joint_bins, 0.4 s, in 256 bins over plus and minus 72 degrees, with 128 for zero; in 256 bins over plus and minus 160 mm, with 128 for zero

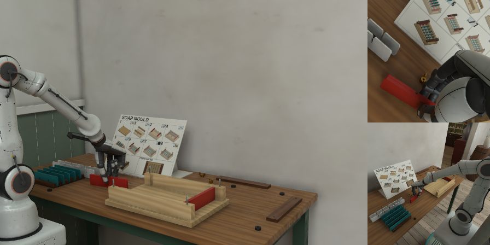R joints 1 -7 135 16 18 -32, 532 31 44, 1 0 -100, 99 14 1, 9, tips 22 50 177, 34 80 178, 9 80 179, -14 58 93, -30 56 85. Torso joints 400. Base. Camera -674 -1200 558, 81 56 -16, 56 -83 -2

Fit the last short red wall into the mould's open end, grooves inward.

128 127 127 125 130 130 0 130 146 120 126 119 124 127 118 123 127 128 123 128 129 124 128 128 128 128
